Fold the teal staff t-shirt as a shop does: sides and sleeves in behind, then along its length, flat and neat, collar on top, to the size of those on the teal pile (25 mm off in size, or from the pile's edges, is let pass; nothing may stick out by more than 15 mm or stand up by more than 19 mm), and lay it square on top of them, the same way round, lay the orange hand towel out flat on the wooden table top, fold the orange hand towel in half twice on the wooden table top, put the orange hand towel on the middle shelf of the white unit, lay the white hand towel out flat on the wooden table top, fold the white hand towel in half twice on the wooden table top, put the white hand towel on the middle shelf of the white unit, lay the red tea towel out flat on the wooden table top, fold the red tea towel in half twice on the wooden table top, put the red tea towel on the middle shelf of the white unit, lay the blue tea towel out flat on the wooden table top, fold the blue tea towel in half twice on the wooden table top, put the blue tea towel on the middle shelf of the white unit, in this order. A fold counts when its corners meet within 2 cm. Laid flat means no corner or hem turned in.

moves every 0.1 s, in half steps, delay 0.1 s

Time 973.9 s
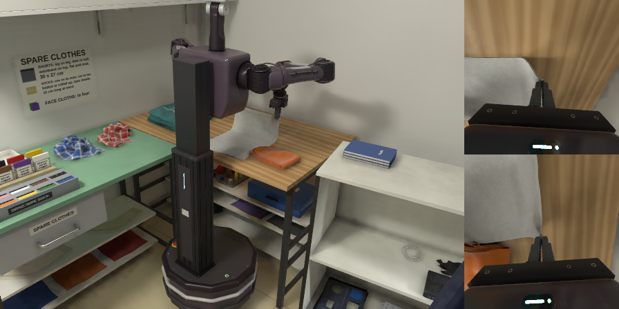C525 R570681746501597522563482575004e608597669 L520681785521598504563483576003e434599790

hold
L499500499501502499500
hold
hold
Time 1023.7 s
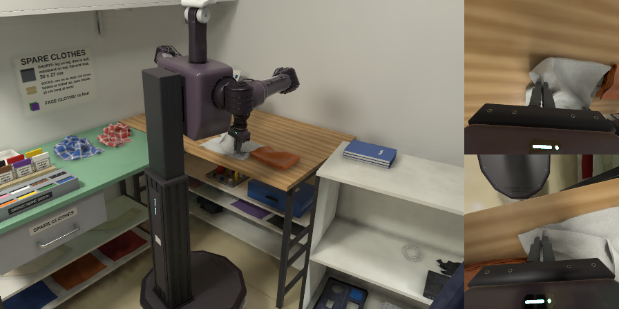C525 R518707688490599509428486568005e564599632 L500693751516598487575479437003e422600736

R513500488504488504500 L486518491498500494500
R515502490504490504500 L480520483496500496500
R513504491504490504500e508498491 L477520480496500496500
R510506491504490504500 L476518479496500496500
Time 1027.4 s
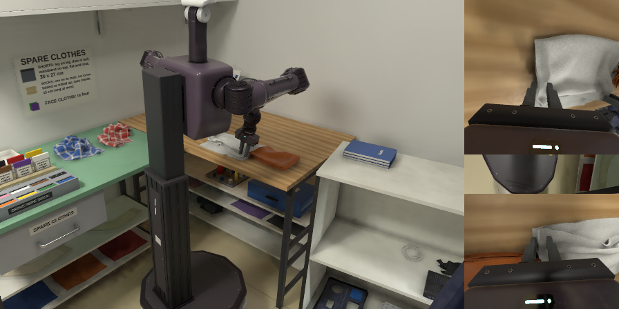C525 R524708685483598512420480556020e571598625 L484706742526594478572466440020e406604730

R506478492 L491478505
R505472493501500501508 L493474504500500500508
R505466493 L493468504
R505462493499502499503 L493464501501498501504
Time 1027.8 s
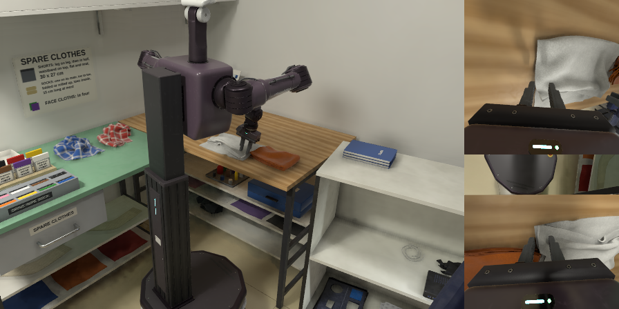C525 R525703684483598512420479556028e573594623 L482701743526594478572466440028e403603728

R505460493499506499500 L499462499504494504500
R506460495496512498504 L498464494505488509503
R510464494495518497500 L499464490506482513500
R510464496495522497503 L500466484507478517504
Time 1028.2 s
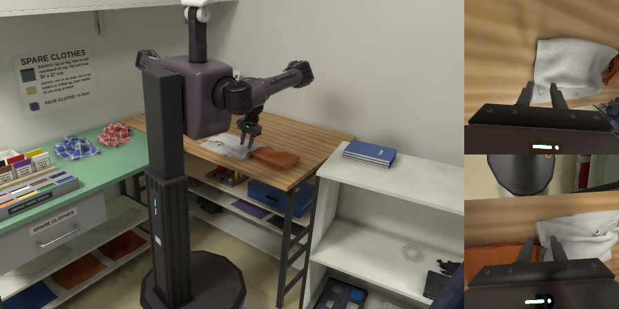C525 R526694683486598511425482563035e573590621 L482694742522596483579472445035e401603727

R511464498495522497500e494476500 L499466477507476517500
R514466498493522495504 L499466472507478517503
R516466500493522495500 L499466469507478517500
R515468502495520497500 L499470469506480516500
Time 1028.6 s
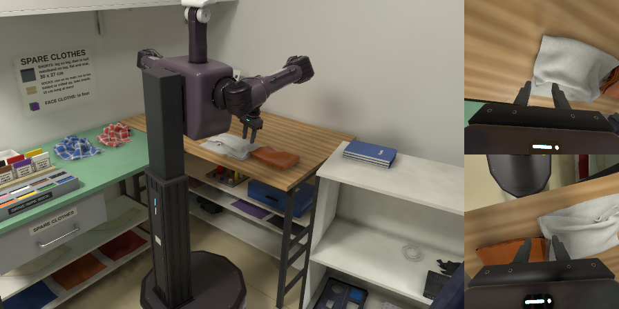C525 R530686683491599508438488577042e572585620 L481686736510599493591488461042e403602728

R513476499496516498500 L500478473505486512500
R507486499497510497500 L500486482504492507500
R501494499499504499500 L499492490501496504500
R500498497 L499498496501498501503
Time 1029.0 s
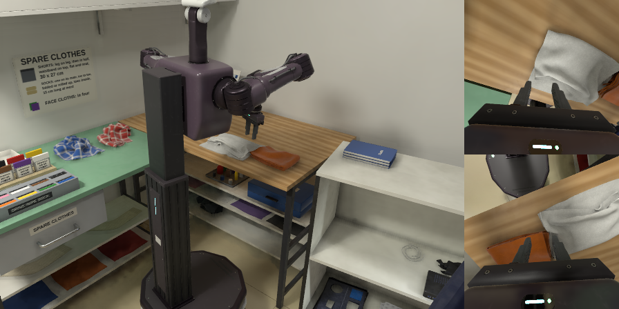C525 R531683684492599507443490581042e572583621 L481683733505600495594493466042e406601729

L500500497500500500500
L500498497
hold
hold
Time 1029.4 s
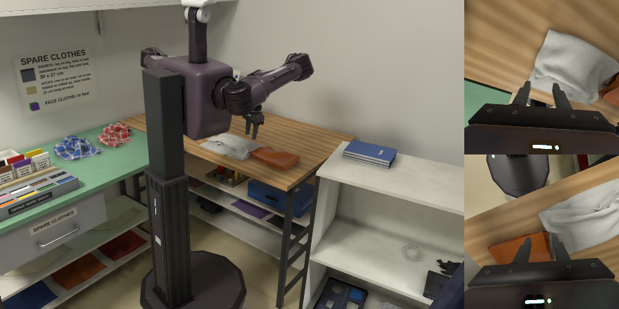C525 R532683684492599507443490581042e572583620 L481683734505600495594494466045e406601730

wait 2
L500512506500506500500
L500526516503512500500e514496506
L503540524504518502500e521496511
L504548531504524502503e526500511
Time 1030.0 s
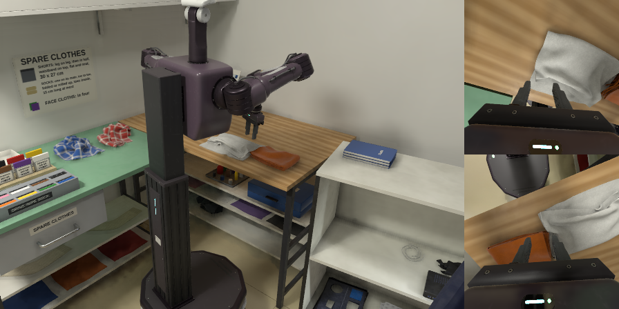C525 R532683684492599507443490581042e572583621 L482687736505600496592494460045e409601731

L504550531504526502500e526504514
L501544526504526502500e525504513
L500538516504526502500e522504513
L501534510503524500500e521504511
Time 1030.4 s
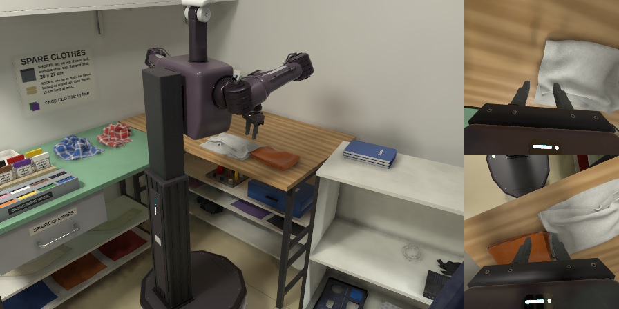C525 R532683684492599507443490581042e572583620 L482698743502600498582497443048e414602733

L500532503503514500500e518504508
L499528499
L499526499
L500524497
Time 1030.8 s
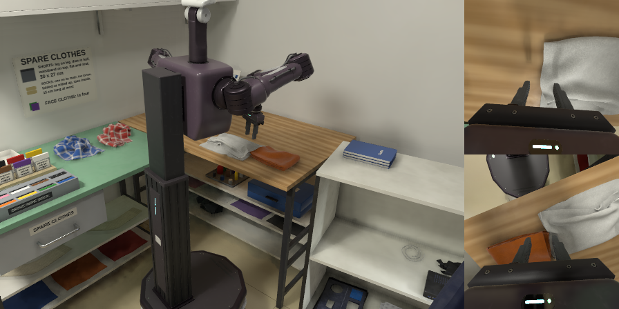C525 R532683684492599507443490581042e572583620 L482706744502600499577498436048e416603734

L499522496
L500520497
L499518499
L499514499
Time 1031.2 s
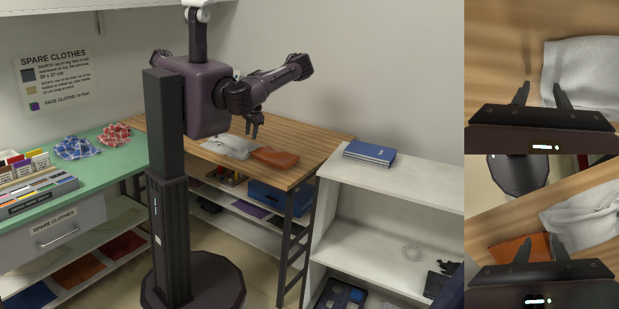C525 R532683684492599507443490581042e572583620 L482711744502600499577498436048e418604735

L500508497
L500504497500500500493
L500502494
L503502492500500500486
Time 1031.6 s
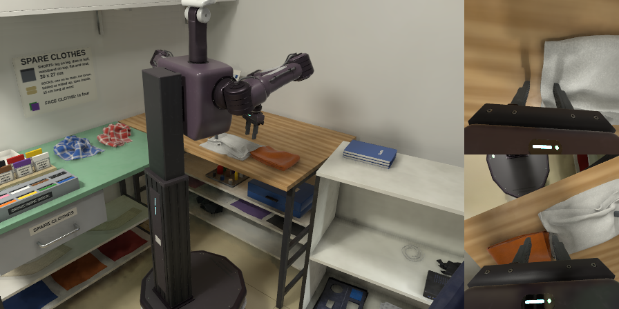C525 R532683684492599507443490581042e572583620 L483712744502600499577497436048e418604735

L506502492
L505502493500500500487
L505502493
L503502492500500500490
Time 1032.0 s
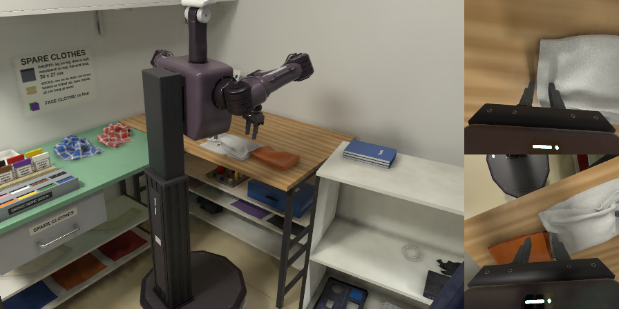C525 R532683683492599507443490581042e572583620 L484713743503600498577497436027e419604735

L505500490497500500500
L502502493497500500494
L503502492499500499500
L503500492499500499494
